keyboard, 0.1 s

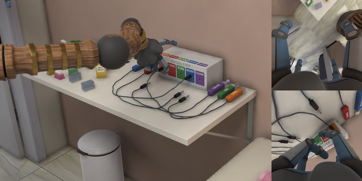R 45 813 1804, 37 84 40, 57 -54 62, 84, tips 0 35 122, 22 0 178, 0 139 161, -22 0 179. L -708 538 2120, 0 100 0, 72 0 -69, 195, tips 0 110 179, 110 0 179, 0 -110 179, -110 0 179. Base. Camera 1783, -3 45 89, 100 7 0

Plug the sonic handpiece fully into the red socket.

R> d14 f2 s18 i1 l1
